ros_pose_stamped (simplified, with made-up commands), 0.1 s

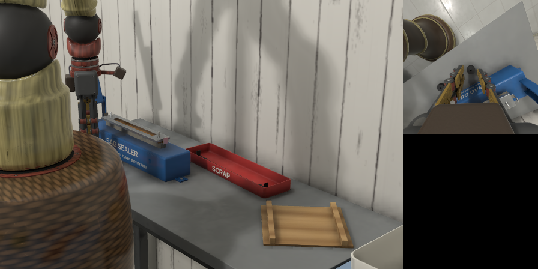R 308 382 50, 0 0 -100, 38 92 0, 37. Camera -273 -989 576, 52 79 -33, 84 -55 0
pose: {position: {x: 0.3079, y: 0.3818, z: 0.0496}, orientation: {x: 0.196, y: 0.981, z: -0.002, w: 0.001}}
gripper: {position: 0.0368}

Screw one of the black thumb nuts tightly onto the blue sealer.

pose: {position: {x: 0.3075, y: 0.3824, z: 0.0389}, orientation: {x: 0.196, y: 0.981, z: -0.003, w: 0.000}}
